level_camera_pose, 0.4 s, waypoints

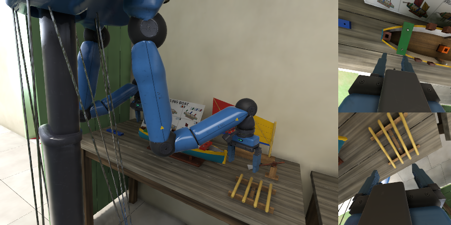R 318 370 685, 13 99 2, 61 -7 -79, 94. L -131 357 1092, 10 98 16, 87 -1 -49, 43. Base. Camera 529, 2 26 96, 100 -7 0
R580593421513599502561493421094 L467589523510598516587499451043 B500500500

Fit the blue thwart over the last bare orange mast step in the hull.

R578592420514599503561493421094 L466589522511598517587499451043 B403493541
